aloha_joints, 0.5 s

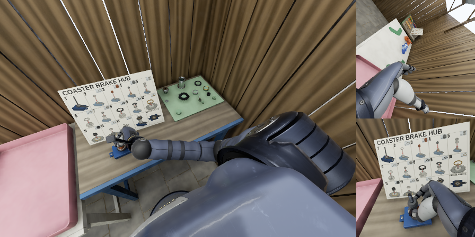R joints 15 16 -53 112 -19 -68 108, 496 19 954, 38 60 -71, 84 -54 0, 15, tips 17 25 124, 15 64 125, 7 45 63, -10 43 56, -22 42 51. L joints 28 16 24 143 -5 -95 114, 476 444 1339, 100 1 7, -2 -92 40, 96, tips 15 12 123, 21 -106 124, 4 -106 125, -13 -107 122, -28 -104 102. Torso joints 817. Base. Head -36 55. Camera 109 -43 1518, 47 -34 -82, -59 -80 0
[0.484, 0.280, 0.427, 2.491, -0.092, -1.662, 1.985, 1.00, 0.015, 0.012, 0.123, 0.021, -0.106, 0.124, 0.004, -0.106, 0.125, -0.013, -0.107, 0.122, -0.028, -0.104, 0.102, 0.255, 0.288, -0.923, 1.956, -0.325, -1.189, 1.892, 0.15, 0.017, 0.025, 0.124, 0.015, 0.064, 0.125, 0.007, 0.045, 0.063, -0.010, 0.043, 0.056, -0.022, 0.042, 0.051, 0.817, 0.000, 0.000, 0.000, -0.636, 0.953]

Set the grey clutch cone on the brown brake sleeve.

[0.481, 0.279, 0.428, 2.491, -0.092, -1.659, 1.985, 1.00, 0.015, 0.012, 0.123, 0.021, -0.106, 0.124, 0.004, -0.106, 0.125, -0.013, -0.107, 0.122, -0.028, -0.104, 0.102, 0.233, 0.289, -0.929, 1.902, -0.358, -1.126, 1.925, 0.00, 0.018, 0.047, 0.118, 0.019, 0.043, 0.118, 0.007, 0.045, 0.063, -0.010, 0.043, 0.056, -0.022, 0.042, 0.051, 0.817, 0.000, 0.000, 0.000, -0.634, 0.954]
